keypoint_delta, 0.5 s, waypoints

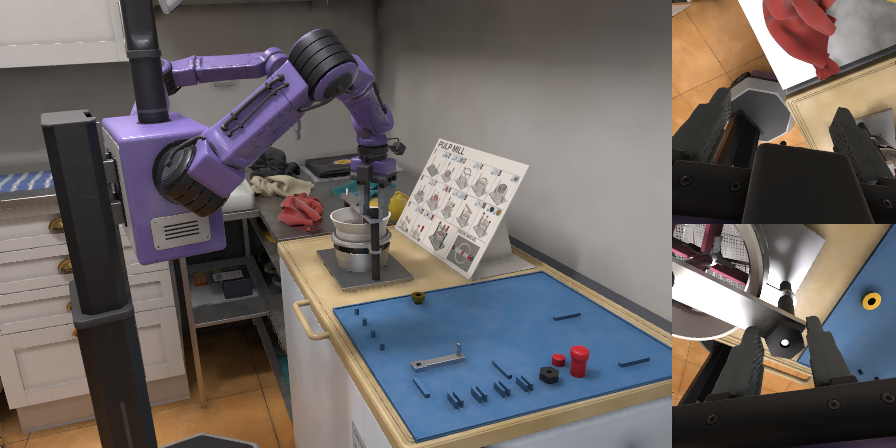R 70 383 1216, -1 100 0, 81 1 -59, 41. L -179 275 1671, 0 100 0, 95 0 -31, 94. Base. Camera 567, -1 32 95, 100 5 0

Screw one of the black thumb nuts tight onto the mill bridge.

R499500500499500430503499567 L500500499500500501500499502
